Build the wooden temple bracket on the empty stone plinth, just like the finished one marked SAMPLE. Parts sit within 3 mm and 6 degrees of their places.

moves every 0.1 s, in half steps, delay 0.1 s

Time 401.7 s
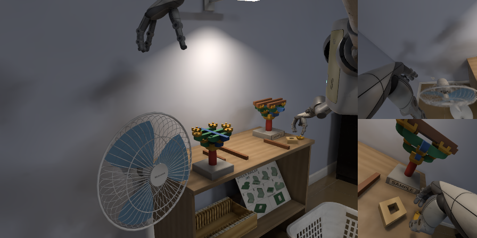C515 R686639673489599501465496594042t514522634i526580635m507580636r489543571e730540584 L489497457500600500594500465104t509510633i525388635m506387635r489387631e557449369

R515516514502510501500
R504506504
hold
hold
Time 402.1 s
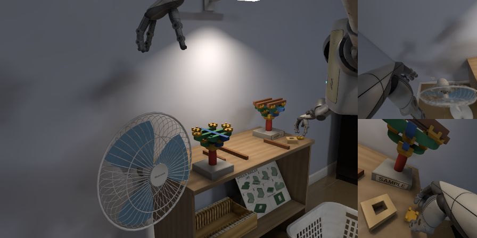C515 R690642678488599502474495596042t514522634i526580635m507580636r489543571e727544584 L489497457500600500594500465104t509510633i525388635m506387635r489387631e557449369

hold
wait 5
R499498497
hold
hold
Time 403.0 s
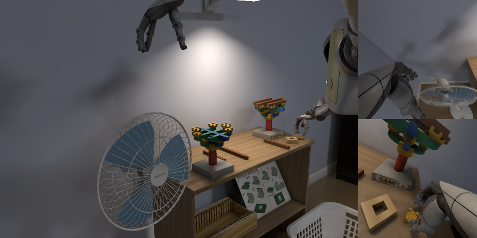C515 R690642678489599502474495596042t514522634i526580635m507580636r489543571e727545584 L489497457500600500594500465104t509510633i525388635m506387635r489387631e557449369

hold
R500506496t500499500i500501500m500501500
R501514494
R501518494
R502518496
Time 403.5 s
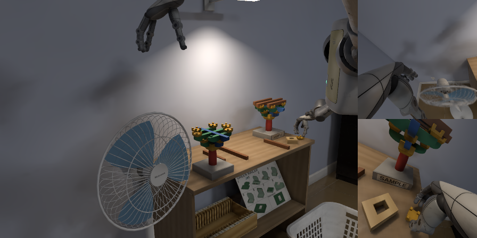C515 R690644677489599502474495596043t514521634i526580635m507581636r489543571e727546584 L489497457500600500594500465104t509510633i525388635m506387635r489387631e557449369

R501520498
R501518498
R499514497
R501510498
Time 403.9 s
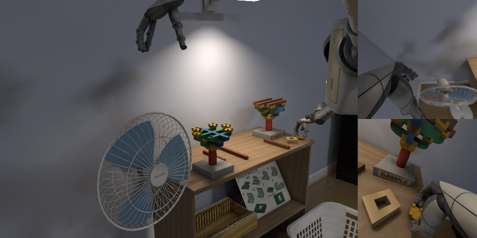C515 R690649677488599502473495596044t514521634i526581635m507581636r489543571e724550584 L489497457500600500594500465104t509510633i525388635m506387635r489387631e557449369

hold
hold
hold
Rt500501500i500499500m500497499
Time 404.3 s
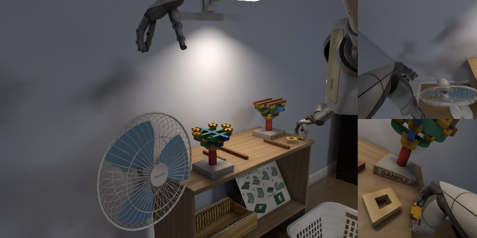C515 R690650677489599502474495596044t514521634i526581635m507581636r489543571e723550584 L489497457500600500594500465104t509510633i525388635m506387635r489387631e557449369

Rt501505500i500496500m500494499
hold
Ri500496500m500496500
R501500498t501504500i500496500m500496500
Rt501504500i500496500m500496500
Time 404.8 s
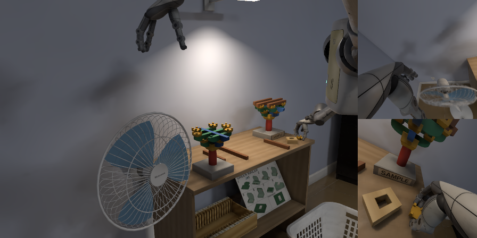C515 R690650677489599502474495596036t514523634i526577635m507575635r489543571e724550584 L489497457500600500594500465104t509510633i525388635m506387635r489387631e557449369

Rt501504500i500496500m500496500
Rt500501500i500496500m500499500
Ri500498500m500501500
Rt501509498i499498499m499497499r500500499
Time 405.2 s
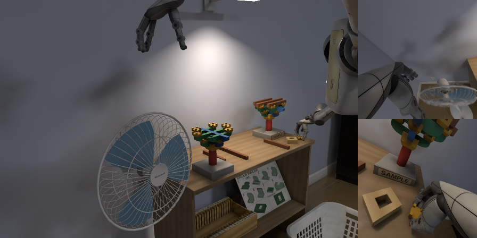C515 R690650677489599502474495596032t514524634i526573635m507572635r489543571e724550584 L489497457500600500594500465104t509510633i525388635m506387635r489387631e557449369

Rt502518496i499494498m499493498r500500497
Rt502524494i499491498m499490497
R501496498t502522494i499490497r500500497
R501484498t502521494i499489497m500489496r500500497
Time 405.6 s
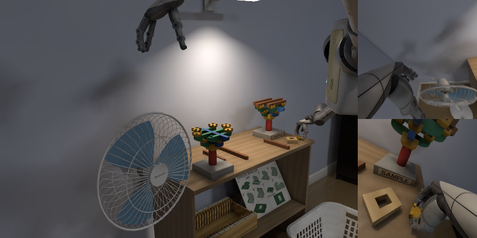C515 R690650677489599502474495596029t515527634i526572635m507572635r489543569e724550584 L489497457500600500594500465104t509510633i525388635m506387635r489387631e557449369

R499466497t501520495r500500497
R498442495502502501500t501521494r500500497e529464492
R491420491503504499500t501521494r500501497
R483404485505504498500t501521494r500501497
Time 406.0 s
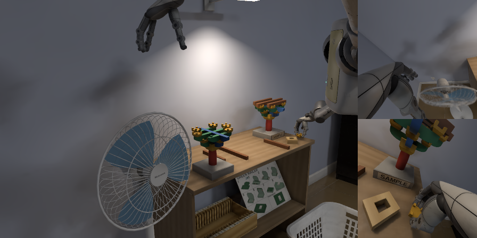C515 R689644677489599503474494596028t515527634i526572635m507572635r489543565e727546583 L489497457500600500594500465104t509510633i525388635m506387635r489387631e557449369

R472396479507502499500t501521494r500501497
R463394475505502498500t501521494
R456398471505500498500t501521494r500501498
R449402468504500497500t501521494
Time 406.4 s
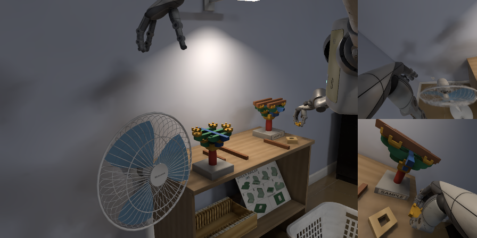C515 R684623673490599507477491597028t515527634i526572635m507572635r489545562e736538577 L489497457500600500594500465104t509510633i525388635m506387635r489387631e557449369

R445408463504500497500t501521494r500502499
R439412460502498496500t501521494
R435416460501496498500t501521494e505480503
R429420460498496499500t501521494e497508501
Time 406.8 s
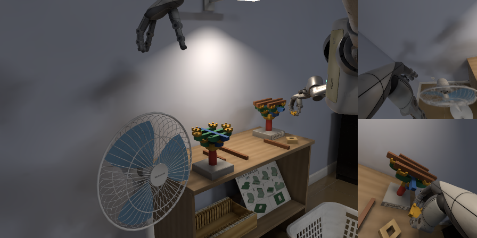C515 R673603667493599510476488596028t515527634i526572635m507572635r489547560e740530575 L489497457500600500594500465104t509510633i525388635m506387635r489387631e557449369

R425426458496496498500t501521494e489528504
R421430458496494498500t501521494e479534514
R416436458495492497500t501521494e472526529
R413442459494492499500t501521494e466506546
